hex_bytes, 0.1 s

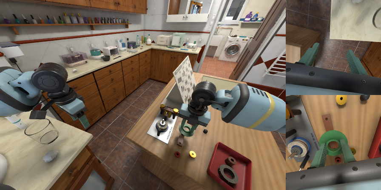R 217 409 274, 0 100 0, 87 0 -49, 35. L -268 336 258, 0 100 1, -87 0 50, 69. Base. Head 9 37. Camera 488, 0 60 80, 100 0 0

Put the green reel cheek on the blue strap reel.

7F56EB79B800800800C5D8008008008008008005EE800800800800800
